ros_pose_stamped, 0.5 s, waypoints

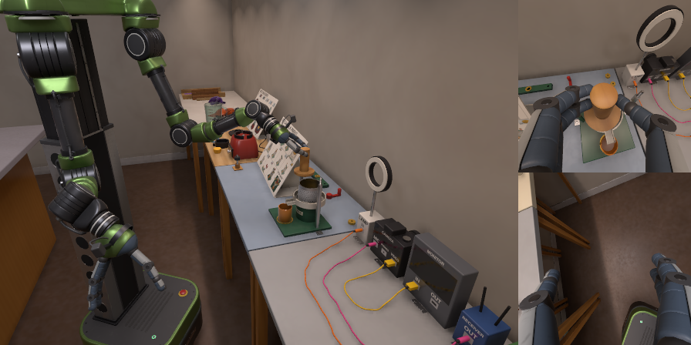R 461 -519 200, 36 -36 -86, -89 -42 -19, 126, tips 0 -75 146, 12 74 147, -12 74 147. L 729 195 295, 75 23 -62, 29 -96 0, 28, tips 0 22 144, 12 -23 146, -12 -23 146. Base. Camera 894 -939 745, -26 86 -43, 96 29 0
right_pose: {position: {x: 0.4608, y: -0.5190, z: 0.1998}, orientation: {x: 0.803, y: -0.535, z: 0.258, w: 0.055}}
right_gripper: {position: 0.1261}
right_thumb: {thumb_x: 0.0000, thumb_y: -0.0749, thumb_z: 0.1456}
right_index: {index_x: 0.0115, index_y: 0.0737, index_z: 0.1467}
right_middle: {middle_x: -0.0115, middle_y: 0.0736, middle_z: 0.1467}
left_pose: {position: {x: 0.7294, y: 0.1947, z: 0.2953}, orientation: {x: -0.890, y: -0.131, z: -0.432, w: 0.065}}
left_gripper: {position: 0.0283}
left_thumb: {thumb_x: 0.0000, thumb_y: 0.0221, thumb_z: 0.1442}
left_index: {index_x: 0.0115, index_y: -0.0234, index_z: 0.1463}
left_middle: {middle_x: -0.0115, middle_y: -0.0233, middle_z: 0.1465}
base: {forward: 0.0000, left: 0.0000, turn_left: 0.000}

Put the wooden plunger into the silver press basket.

right_pose: {position: {x: 0.4604, y: -0.5189, z: 0.2000}, orientation: {x: 0.803, y: -0.535, z: 0.258, w: 0.055}}
left_pose: {position: {x: 0.7518, y: 0.2050, z: 0.2727}, orientation: {x: -0.884, y: -0.138, z: -0.441, w: 0.068}}
left_gripper: {position: 0.0136}
left_thumb: {thumb_x: 0.0000, thumb_y: 0.0011, thumb_z: 0.1362}
left_index: {index_x: 0.0115, index_y: -0.0045, index_z: 0.1403}
left_middle: {middle_x: -0.0115, middle_y: -0.0047, middle_z: 0.1397}
base: {forward: -0.0001, left: 0.0001, turn_left: 0.000}
